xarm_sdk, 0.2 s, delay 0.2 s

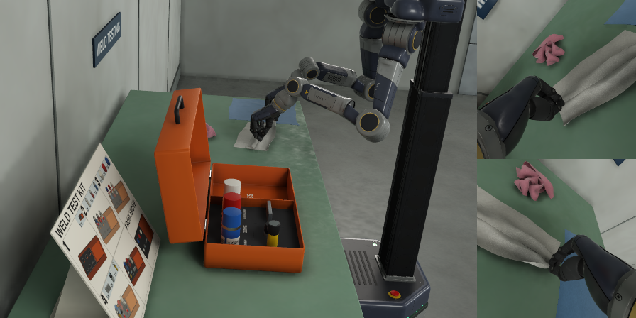R 433 -118 43, 0 0 -100, 97 -26 0, 0, tips 17 38 125, 23 50 125, 8 50 125, -10 43 56, -22 42 51. L 494 108 44, 0 0 -100, -97 26 0, 0, tips 15 -47 122, 24 -49 125, 5 -45 123, -10 -42 56, -22 -42 51. Base. Camera 636 2134 837, -3 -92 -40, -100 0 7
right.set_servo_cartesian([433.3, -118.3, 43.1, 179.9, -0.1, 75.1])
right.set_gripper_position(0)
right.move_thumb(17.0, 37.8, 125.2)
right.move_index(23.3, 50.4, 125.4)
right.move_middle(8.2, 50.5, 124.7)
right.move_ring(-10.0, 42.6, 55.8)
right.move_little(-21.7, 41.7, 50.7)
left.set_servo_cartesian([493.6, 107.5, 43.5, -179.8, 0.2, -104.9])
left.set_gripper_position(0)
left.move_thumb(15.3, -47.0, 122.2)
left.move_index(24.4, -49.3, 124.9)
left.move_middle(4.9, -45.5, 123.5)
left.move_ring(-10.3, -41.8, 56.3)
left.move_little(-21.9, -41.8, 51.1)
base.move(0.0, 0.0, 0.0)

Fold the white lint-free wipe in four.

right.set_servo_cartesian([433.8, -118.3, 44.4, 179.9, -0.1, 75.1])
right.move_thumb(18.2, 66.5, 112.7)
right.move_index(20.1, 38.1, 119.9)
right.move_middle(5.2, 39.1, 119.0)
right.move_ring(-10.5, 42.2, 56.3)
right.move_little(-21.3, 41.7, 50.7)
left.set_servo_cartesian([493.9, 107.1, 44.0, -179.8, 0.2, -105.0])
left.move_thumb(14.9, -46.5, 122.0)
left.move_index(23.3, -48.6, 125.1)
left.move_middle(5.1, -47.5, 124.1)
left.move_ring(-10.2, -43.4, 54.0)
left.move_little(-21.8, -42.8, 49.0)
base.move(0.0, 0.1, 0.0)
